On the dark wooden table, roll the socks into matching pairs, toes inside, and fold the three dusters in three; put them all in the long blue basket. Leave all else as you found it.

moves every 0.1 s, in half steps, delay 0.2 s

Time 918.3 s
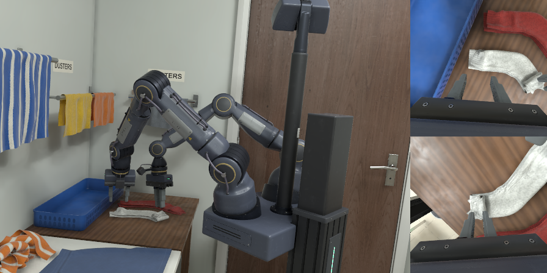C508 R469628622510599491425513565015e526522635 L429622613492594534597500524049e465509549

R506496498508500508500
R504498498
hold
hold
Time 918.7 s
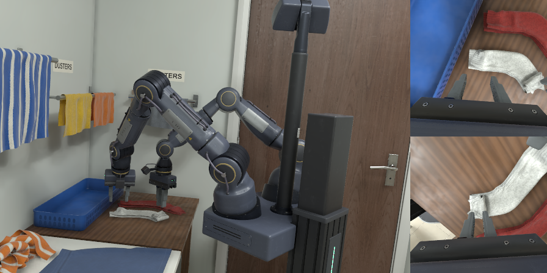C508 R470627621500600500425500566015e529517630 L429622613492594534597500524049e465509549

hold
R508500494500500500484
R514504487
R521508478
R528512473
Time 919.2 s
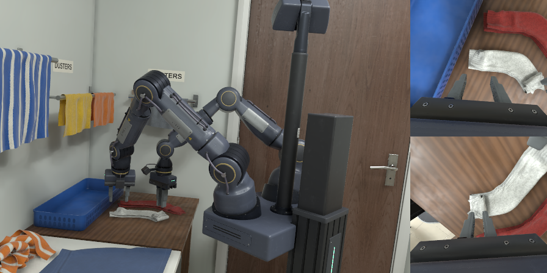C508 R470627621500600500425500566015e529516629 L429622613492594534597500524049e465509549

R529516470
R527520476
R519524483
R513526490
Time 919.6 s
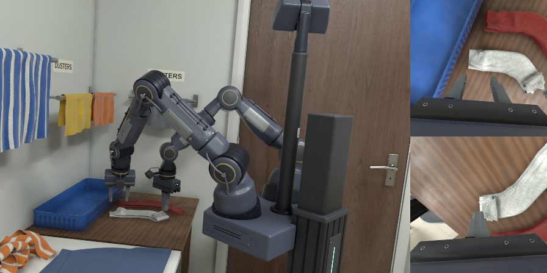C508 R475630616500600500425500566000e529515626 L429622613492594534597500524049e465509549

R507524497
R501518502
R493510509501500502500
R488504512
